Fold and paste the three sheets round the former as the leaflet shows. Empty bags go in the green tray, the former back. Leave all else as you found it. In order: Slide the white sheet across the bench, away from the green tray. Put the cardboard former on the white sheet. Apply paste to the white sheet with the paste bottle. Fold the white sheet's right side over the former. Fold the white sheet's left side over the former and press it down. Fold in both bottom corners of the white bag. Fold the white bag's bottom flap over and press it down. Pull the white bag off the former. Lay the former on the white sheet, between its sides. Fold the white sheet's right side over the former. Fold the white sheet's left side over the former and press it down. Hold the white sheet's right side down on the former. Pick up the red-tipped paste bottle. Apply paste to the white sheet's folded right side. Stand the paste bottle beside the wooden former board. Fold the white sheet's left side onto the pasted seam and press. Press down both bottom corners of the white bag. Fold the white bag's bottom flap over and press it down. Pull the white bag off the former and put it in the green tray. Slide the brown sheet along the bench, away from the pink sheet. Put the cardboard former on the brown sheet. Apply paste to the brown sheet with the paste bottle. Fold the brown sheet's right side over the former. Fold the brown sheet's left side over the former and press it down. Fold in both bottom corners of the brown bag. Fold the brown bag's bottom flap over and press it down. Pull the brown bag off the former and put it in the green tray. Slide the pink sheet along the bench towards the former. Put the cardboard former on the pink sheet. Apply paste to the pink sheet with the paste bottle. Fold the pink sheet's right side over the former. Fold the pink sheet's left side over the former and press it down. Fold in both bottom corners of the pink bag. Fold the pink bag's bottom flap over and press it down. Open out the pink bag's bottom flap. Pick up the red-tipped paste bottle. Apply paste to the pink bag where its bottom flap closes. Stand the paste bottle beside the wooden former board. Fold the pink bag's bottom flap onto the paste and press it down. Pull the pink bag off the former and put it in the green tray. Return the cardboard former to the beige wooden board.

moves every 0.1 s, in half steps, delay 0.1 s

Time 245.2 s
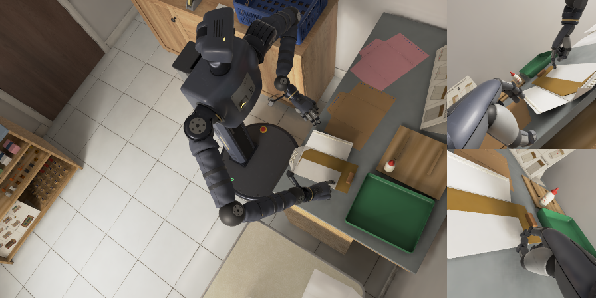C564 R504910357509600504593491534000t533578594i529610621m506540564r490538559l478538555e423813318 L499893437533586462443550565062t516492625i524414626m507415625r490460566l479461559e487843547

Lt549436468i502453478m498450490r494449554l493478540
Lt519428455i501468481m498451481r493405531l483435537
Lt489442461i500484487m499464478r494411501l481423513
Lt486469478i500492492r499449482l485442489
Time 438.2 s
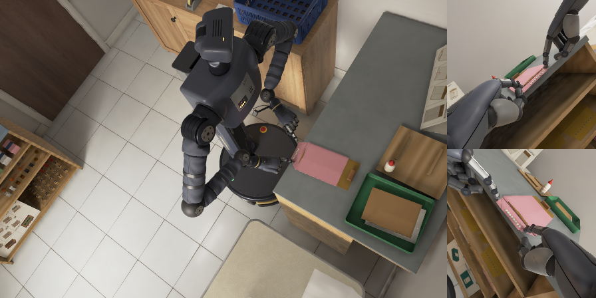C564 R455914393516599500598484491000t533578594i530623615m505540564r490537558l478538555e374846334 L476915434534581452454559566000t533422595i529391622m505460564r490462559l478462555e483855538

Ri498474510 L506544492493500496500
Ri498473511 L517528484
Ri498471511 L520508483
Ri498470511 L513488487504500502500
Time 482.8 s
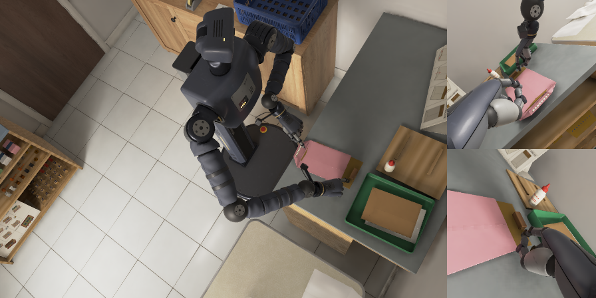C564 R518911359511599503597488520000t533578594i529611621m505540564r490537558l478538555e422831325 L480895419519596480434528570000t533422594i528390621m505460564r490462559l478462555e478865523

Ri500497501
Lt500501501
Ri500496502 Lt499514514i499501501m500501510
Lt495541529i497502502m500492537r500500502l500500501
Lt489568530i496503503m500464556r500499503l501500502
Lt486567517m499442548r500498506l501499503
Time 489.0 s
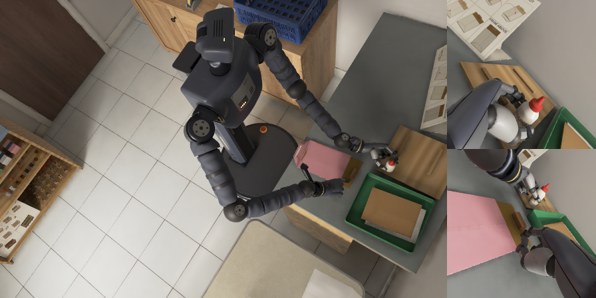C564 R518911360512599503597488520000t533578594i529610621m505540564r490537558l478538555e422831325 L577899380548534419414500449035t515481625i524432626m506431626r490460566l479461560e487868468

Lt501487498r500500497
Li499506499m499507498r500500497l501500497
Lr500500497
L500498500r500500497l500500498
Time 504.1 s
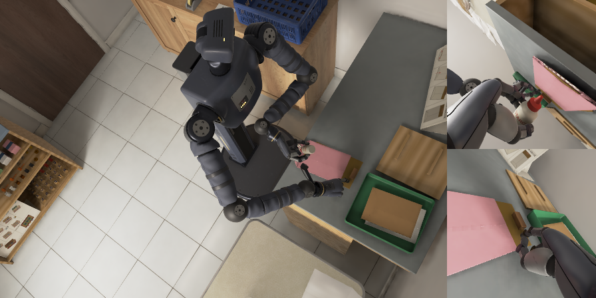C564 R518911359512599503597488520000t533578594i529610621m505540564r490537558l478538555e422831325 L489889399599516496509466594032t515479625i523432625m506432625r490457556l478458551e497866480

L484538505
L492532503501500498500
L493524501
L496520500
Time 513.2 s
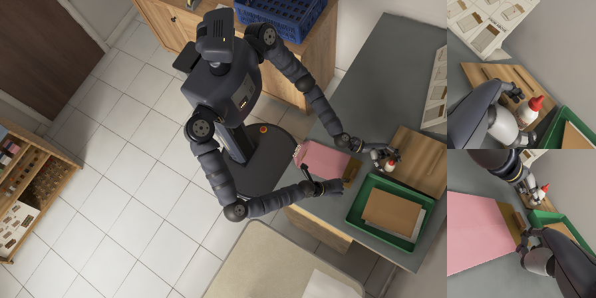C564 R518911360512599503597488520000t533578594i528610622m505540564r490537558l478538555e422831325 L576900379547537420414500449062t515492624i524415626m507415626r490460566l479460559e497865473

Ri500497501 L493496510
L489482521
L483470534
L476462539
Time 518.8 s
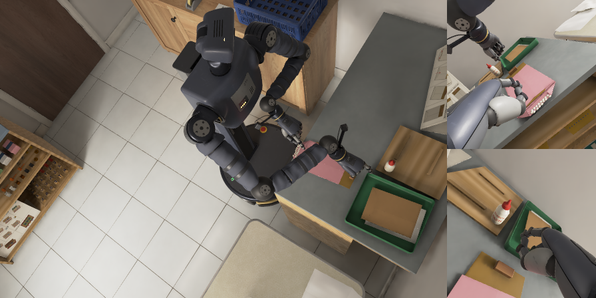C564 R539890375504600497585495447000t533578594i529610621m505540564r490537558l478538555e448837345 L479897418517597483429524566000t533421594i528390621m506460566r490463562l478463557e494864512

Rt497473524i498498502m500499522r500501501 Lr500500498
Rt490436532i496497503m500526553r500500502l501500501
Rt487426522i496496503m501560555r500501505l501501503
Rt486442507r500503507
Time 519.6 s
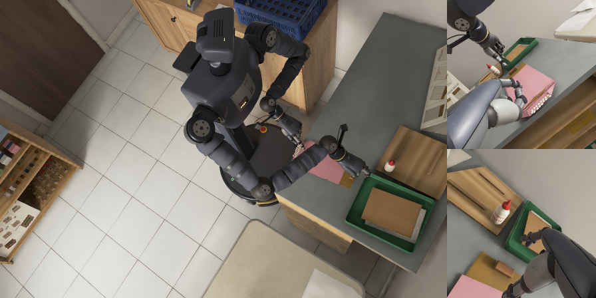C564 R539890375504600497585495447096t516490624i524604625m506603625r490540566l478538558e448837345 L479897418517597483429524566000t533422594i528390621m506460564r490463559l478462554e494864512

R500502500t500504501i500496500m500495500l500501501 L498504499
R500510500t500511501i500488500m500487500 L489528499504498504500
R500520500t500512501i500490500m500487500 L481554497509498509500
R498518499t500512500i500494499m500488500 L481554497504496504500
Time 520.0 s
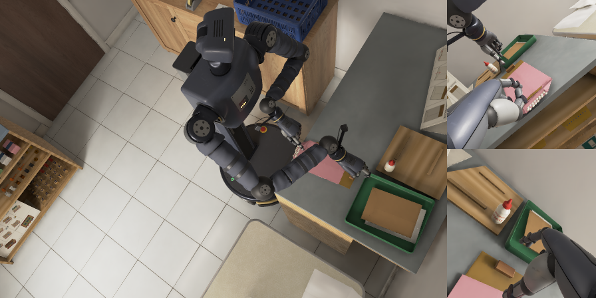C564 R540892375504600497585495447085t515496625i523594627m506597625r490540566l478539559e448837346 L478901418515598486428521566000t533422594i528390621m506460564r490463559l478462554e493864512

R500510500t500510500i500492499m500488500 L487544500498494499500
R500504500t500511500i500489500m500488500 L492536503e491504500
Rt500512500i500489500m500488500 L496530503498498499500e498502499
Rt500510500i500489500m500495500 L498524504
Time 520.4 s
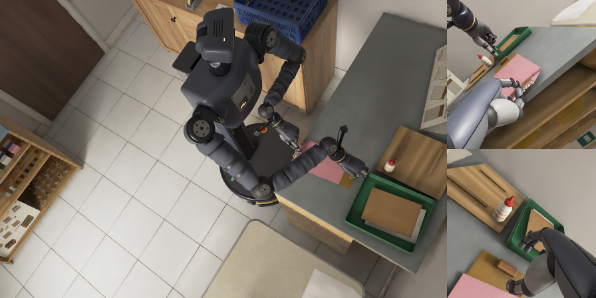C564 R539894375504600498585495447055t515511625i523582626m506580625r490540566l478539559e447838346 L475911418515598486425520564000t533422594i529390621m506460564r490463559l478462554e489866511

Rt500508500i500495500m500495500 L498520504
Rt500502500i500495500m501497500
Rt500498500i500499500m501500500 L499510502
R501502498t500504499i500496499m500498499r500500499
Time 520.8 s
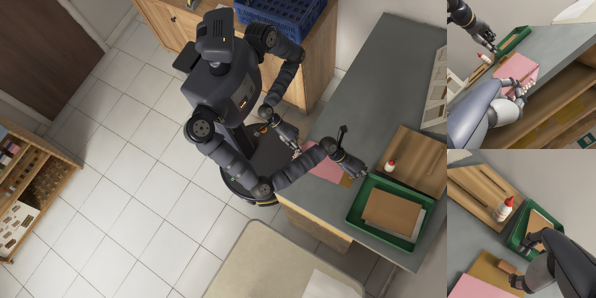C564 R539894375504600497585495447043t515518625i523575626m506575625r490540566l478539559e447838346 L475913418516598485426522563000t533422594i529387620m506460564r490463559l478462554e489866511

Rt500502500i500499500m500499500r500499500 Li500505502
R501504498t500507499i500497500m500497500r500500499 L502506501
R500506500t499500500i500501500m500500501r500500501 Li501506502
R500514500t500499500 Li501507503
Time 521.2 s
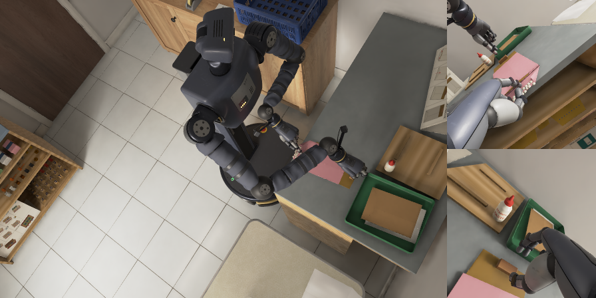C564 R539894375504600497585495447037t515521624i523573625m506574625r490540566l478539559e447838346 L475913418516597485426522563000t533422594i528387620m506460564r490463559l478462554e489867512

R501524498
R501532498 Li500507503
R502536501 Li500508503
R500536500r500500499
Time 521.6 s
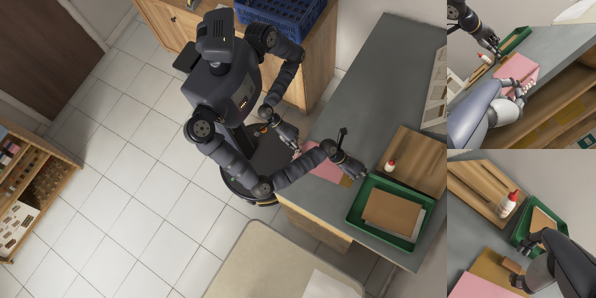C564 R539901374504600497585495447040t515520624i523574625m506575626r490540567l478539559e447841348 L475913418516597485426523563000t533422594i529388621m506460564r490463559l478462554e489867512

R500532500t500504500i500497500m500495500e501506507
R500522500t500512500i500489500m500488500 Li500508503
R501512498i500489500m500487500
Rt500511500i500489500m500487499 Li500509503
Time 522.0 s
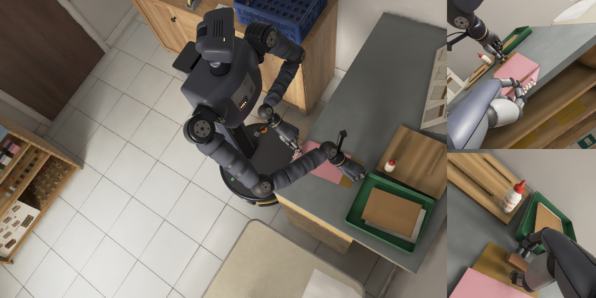C564 R539906375504600497585495447026t515526624i524568625m506567626r490540566l478539559e447842350 L475913418516597484426523563000t533422594i529389621m506460564r490463559l478462554e489867512

Ri500495500m500494499
Rt500499500i500501500m500498499
R500502500t500506498i499498499m500496498
Rt501513495i499494498m499493497r500500497l501500497
Rt502519494i499491498m499490496 Li500509502
Rt502517494r500500497
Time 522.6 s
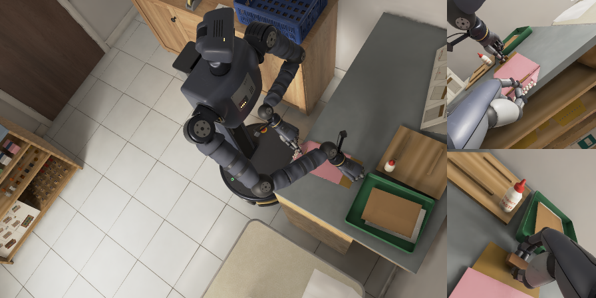C564 R539906375504600497585495447016t515531624i523562625m507562626r490540565l478539559e447842350 L475913418517597484426523563000t533422594i529389621m506460564r490463559l478462554e489867512

Rt502517494i499492497m500489495r500500497l501501498
Ri499492497m500490496l501501498 Li499510503
Rr500500497l500500498 Li500509503
Rr500500497l500500498
hold
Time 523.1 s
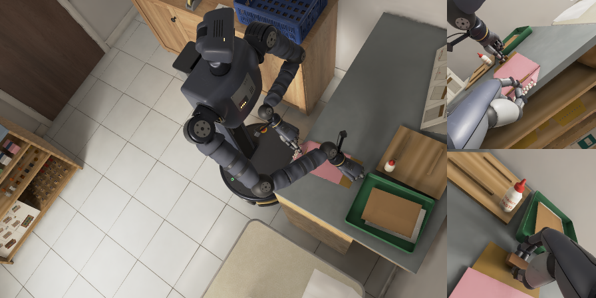C564 R539907375504600497585495447015t516531624i524561625m507561625r490540560l479540554e447842350 L475913418516597485426523563000t533422594i529390621m506460564r490463559l478462554e489867511

Rr500501497l500501498 Li499511504
hold
R502500501500498500500
Rr499501499l500501499 Li499510504
R503498499501498503500
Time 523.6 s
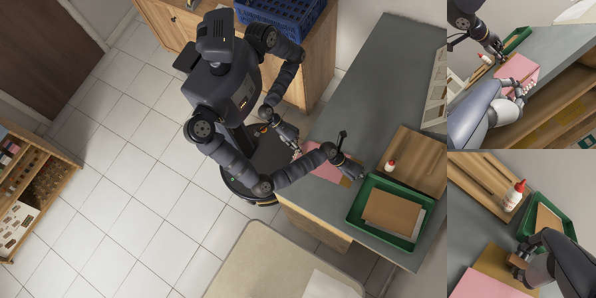C564 R539907375504600497585495448015t516531624i524561625m507561625r491541557l479541552e447842350 L475913418517597484426523563000t533422594i529390621m506460564r490463559l478462554e489867511

R504498500501496503500
R506498501502496501500r500502499 Li500509503
R504500500503496504500
R504500500503494504500 Li500508502
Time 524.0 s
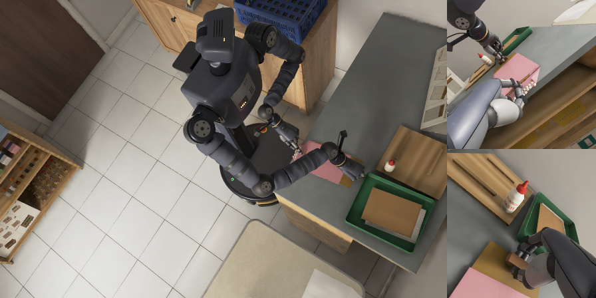C564 R540906375503600498586496450015t516531624i524561625m507561625r490542556l478542551e447842350 L475913418517597484426523563000t533422594i529390622m506460564r490463559l478462554e489867511

R504498500501494503500
R504498500501496503500
R504500502 Li499509503
R502500501502498501500
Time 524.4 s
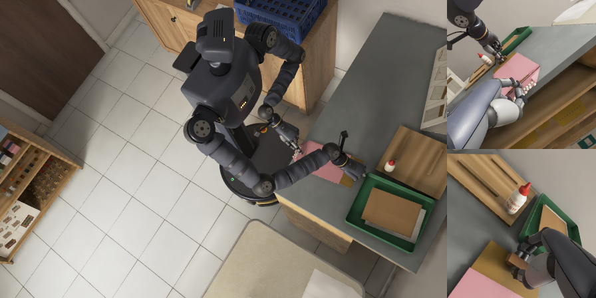C564 R541906375501600499588499453015t516531624i524561625m507561625r490543556l478542551e448841350 L475913418517597484426523563000t533422594i529390621m506460564r490463559l478462554e489867512

hold
Rt500509497i499496499m499495498
Rt499500500i500499500m500500501 Li500510503
Rt500499500i500502500m500502500
Rt500498500i500503500m500503500
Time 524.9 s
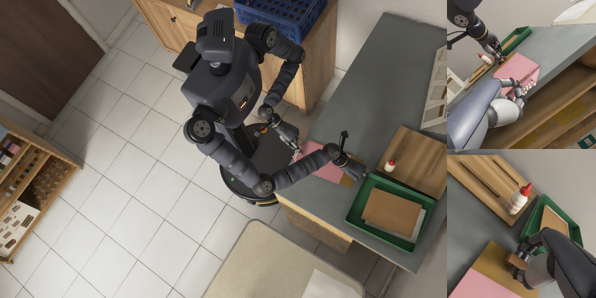C564 R541906375501600500589499454017t516529624i524561625m507561626r490543556l478542551e448841350 L475913418517597484426523563000t533422594i529390621m506460564r490463559l478462554e489867511

Rt500497500i500504500m500504500
Rt500493500i500508500m500509500r500499502l500499501 Li499510503
Rt500495500m500510500r500496503l500500503
Rm500509499r500499505l500499503
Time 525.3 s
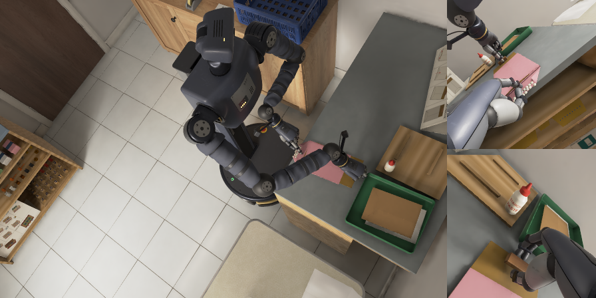C564 R541906375501600500589500454029t516524624i524568625m507567626r490542557l478541552e448841350 L475913418517597484426523563000t533422594i529390621m506460564r490463559l478462554e489867511

Rt499499500m500506499r500499503l501497504
Rr500501505l501498505
Rm499501500
Rr500501503
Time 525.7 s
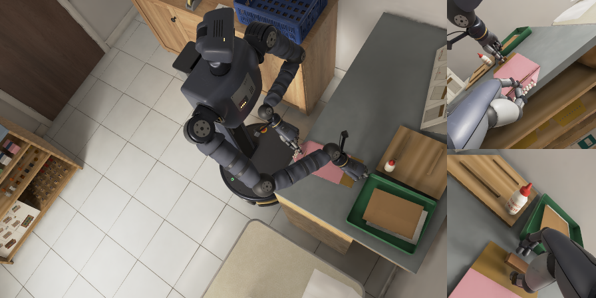C564 R541906375501600500589500454036t515522624i524571625m506574625r490541563l479539558e448841350 L475913418517597484426523563000t533422594i529390621m506460564r490463559l478462554e489867511

Rm499499501r500500502l500500502
R501498498m500499501
R501492498m500498500
R500480500m501498500r500499501
R500466500
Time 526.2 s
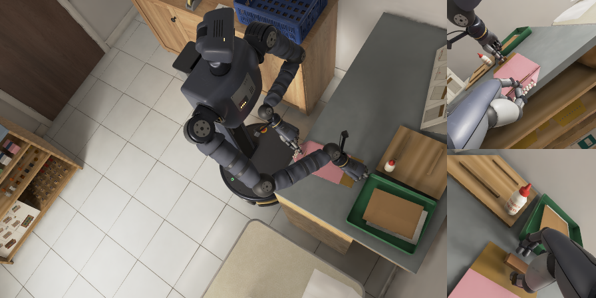C564 R541905375500600500589500454035t515522624i524571625m506573625r490541565l479539560e448840349 L475913418517597484426523563000t533422594i529390621m506460564r490463559l478462554e489867511

R500452500
R500448500m500499500
R500454500e507476486 Li500509503
R502468501
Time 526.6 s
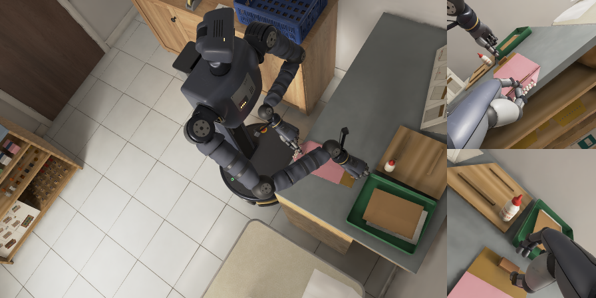C564 R541896375501600500589499454034t515522624i524571625m507572625r490540566l479539560e448838347 L475913418517597484426523563000t533422594i529390621m506460564r490463559l478462554e489867511

hold
R500498500
hold
hold
Rt505502500i500505501m500501500
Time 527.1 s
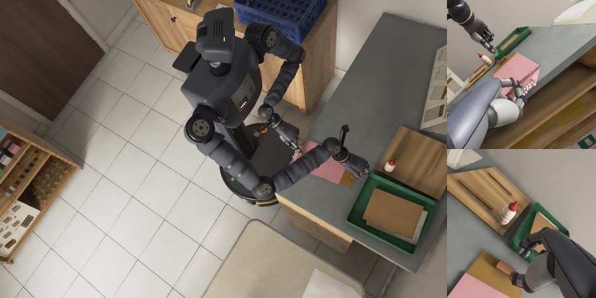C564 R541892375500600500589500454034t515522624i524571625m506571625r490540566l479539560e449835345 L475913418517597484426523563000t533422594i529390621m506460564r490463559l478462554e489866511

Rt529516498i501521500m500513503r500499505l500500501
Rt548536485i502544492m500541502r498509535l500500514 Li499510503
Rt546554468i503559478m499559492r493551554l493522540
Rt520561457i502546476m498560478r493595531l483565536
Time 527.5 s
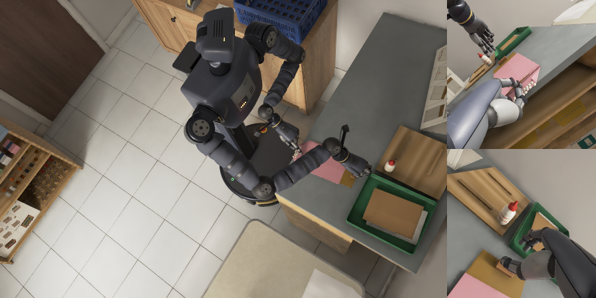C564 R541892375500600500589500454042t554544618i525603622m507599629r490541589l479538569e449835345 L475913418517597484426523563000t533422594i529390621m506460564r490463559l478462554e489866511

Rt492550462i500523484m498537480r495589501l479577513
Rt489527479i500509492r499551482l485557489
Rt494507495i500502498m499503498l496518490
Rt499495507i501495505m500479513r500493504l499504497
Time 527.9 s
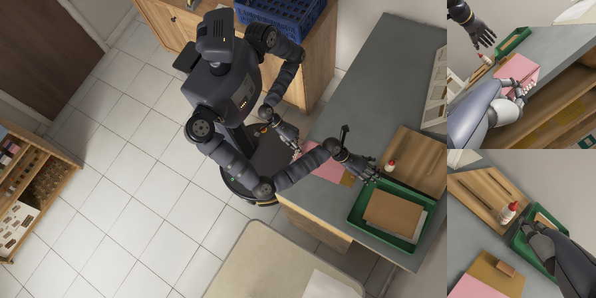C564 R541892375500600500589500454027t561601575i526640601m504647608r483638604l458616592e449835345 L475913418517597484426523563000t533422594i529390621m506460564r490463559l478462554e489866511

Rt492488514i502484513m500422513r503446517l503478512
Rt482483516i503478516m501397474r506406490l513438505
Rt474483512i501477514m501423441r507415450l519424472
Rt481488508m501470445r504454443l514447452
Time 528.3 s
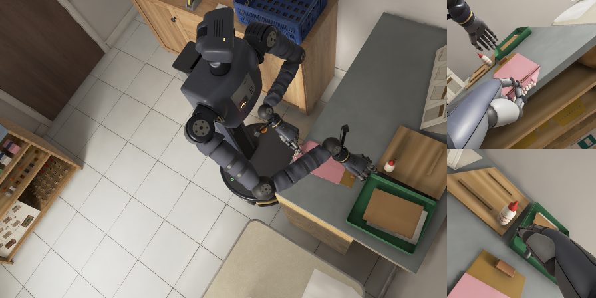C564 R541892375500600500589500454000t548587592i529621616m505551606r488560611l468571604e449835345 L475913418517597484426523563000t533422594i529390621m506460564r490463559l478462554e489866511

Rt490494502r501491466l508484462
Rt498498499m500500494r500500491l503500483 Li499509503
Rt500499499m500500498r500501494l501501494
R485502499500496500500t500499499r500502495
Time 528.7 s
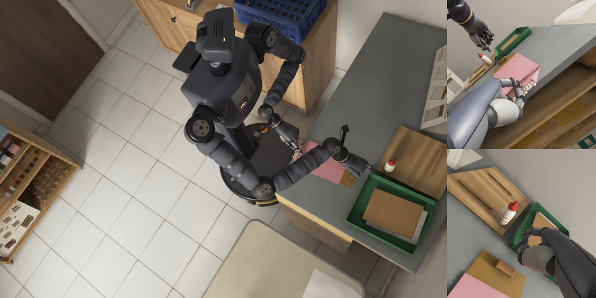C564 R541892375500600500589500454000t533579594i528610621m505540565r490536562l478537556e449835345 L475913418517597484426523563000t533422594i529390621m506460564r490463559l478462554e489866511

R455506500499488497500r500500498
R428510500498482495500r500501499
R411510500497480492500
R405510502498478490500
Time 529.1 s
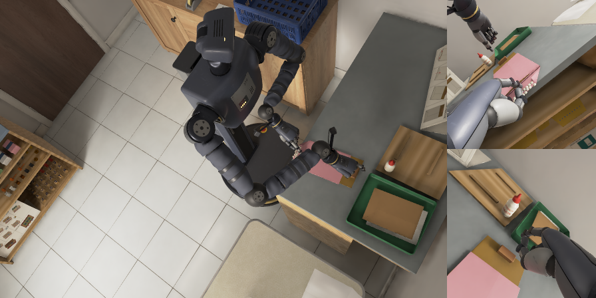C564 R527893375505600499593495465000t533578594i528610621m505540564r490538559l478537554e436838336 L475913418516597484426523563000t533422594i528390621m506460564r490463559l478462554e489866512

R404512503498476490500e412500452
R404512503497476492500e412494456
R403512503497476492500e409494463 Li500510504
R403516503499476493500e406492469
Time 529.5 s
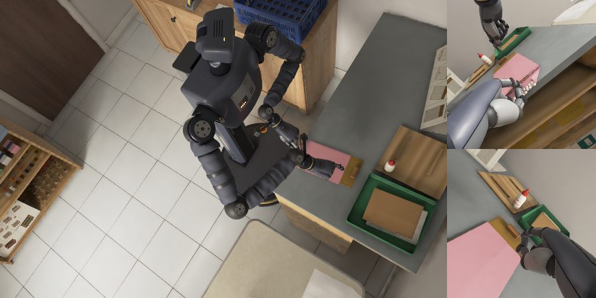C564 R509895376512599498597488480000t533578594i528610621m505540564r490538559l478537554e422838329 L475913418516597484426523563000t533422594i528390621m506460564r490463559l478462554e489866512

R406518504499476493500e410488475
R411526509498474495500 Li500508503
R417536514499474497500
R429542516500476500500
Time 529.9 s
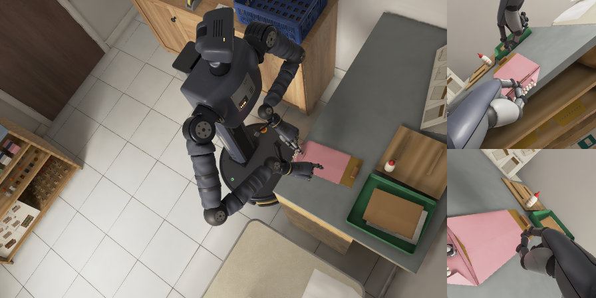C564 R488900377517599499599483500000t533578594i528610621m505540564r490538559l478537554e402836323 L475913418517597484426523563000t533422594i529390622m506460564r490463559l478462554e489866512

R446544513502480501500
R468542506502488501500
R486536502
R496526500 L503506499
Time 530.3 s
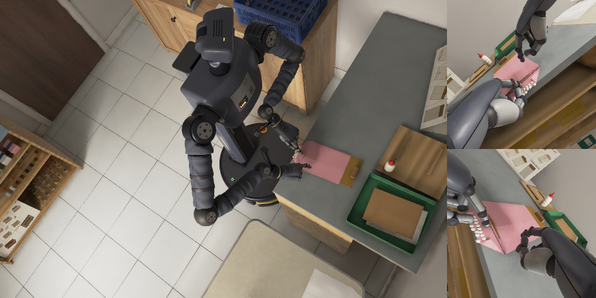C564 R477909380517599502598483512000t533578594i528610621m505540564r490538559l478537554e392836323 L475913418517597484426523563000t533422594i529389622m506460564r490463559l478462554e489866512

R499520497 L506496492i500509502
R499512497 L507484490i500509502
R499508497 L504470496i500508501
Ri500497501 L503458499502500501500i500500499
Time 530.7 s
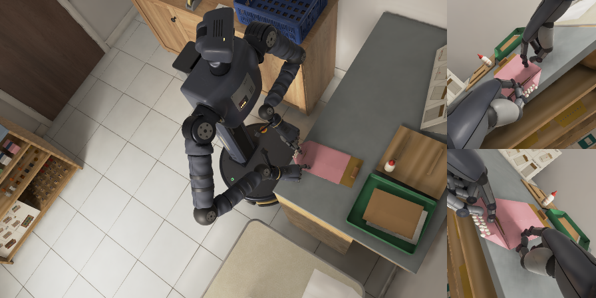C564 R477912380518598502598482512000t533578594i529612620m505540564r490538559l478537554e391838324 L476910417516598486425521563000t533422594i529398624m506460564r490463559l478462554e489866510

R501506498 L499458502499500497500i500493498e506500496
Ri500497502 L490466506493500492500i500491498e499502502
L480478512487500485500e486502511
Ri500496502 L471490517485500481500i500497499e479504516
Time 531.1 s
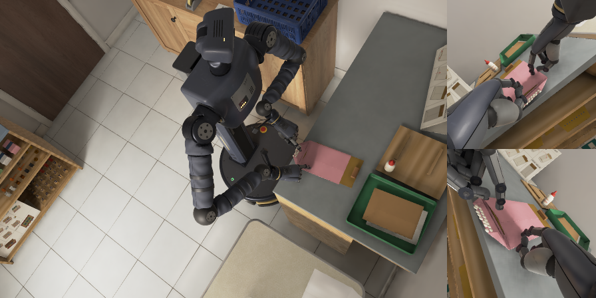C564 R477912380518598503598482512000t533578594i529612620m505540564r490538559l478537554e390838324 L475902417520596482426527562000t533422594i529392622m506460564r490463559l478462554e490867510

L469502518483500480500e474504516
L476506512487500485500e480504512
Ri500495502 L488504505
L497502501498500499500
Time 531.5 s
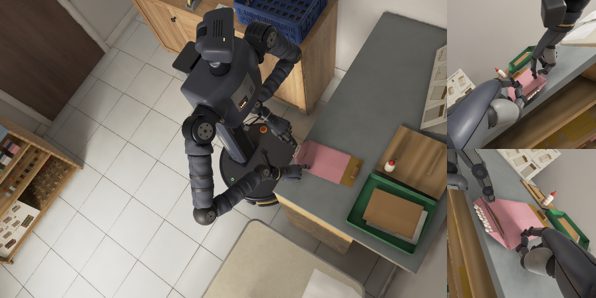C564 R477912380518598503598481512000t533578594i529612621m505540564r490538559l478537554e390838324 L469901420532591473431542559000t533422594i529390621m506460564r490463559l478462554e485867514

Ri500495502
hold
Ri499495502 L496514503496500496500
L490540506489500486500
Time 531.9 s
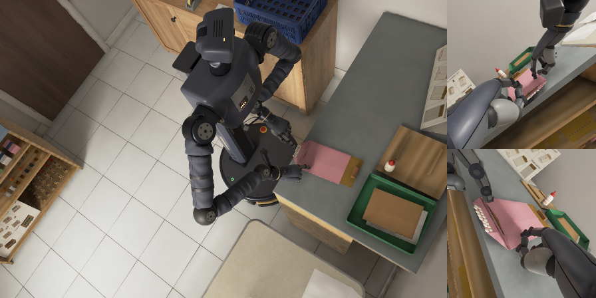C564 R477912380519598503598481512000t533578594i529611621m505540564r490538559l478537554e390838324 L469902420532590472431543558000t533422594i529390621m506460564r490463559l478462554e485867514

L486558506485500481500
Ri499495502 L489564504486500484500e483508489
L501556498491500491500e494506486
L518538491e504502488
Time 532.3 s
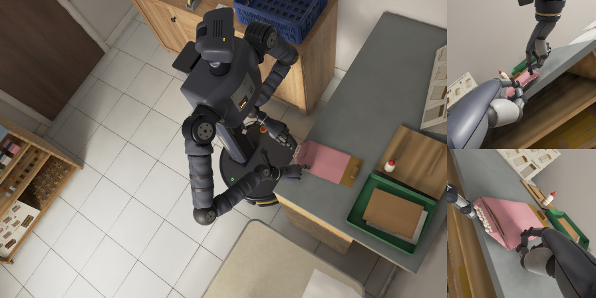C564 R477912380519598503598481512000t533578594i529611621m505540564r490538559l478537554e390838324 L467915421543582463437557553000t533422594i529390621m506460564r490463559l478462554e481869513

L527516487e511500492
L530494486e518496496
L530476484502500501500
Ri500495501 L528468485504500504500
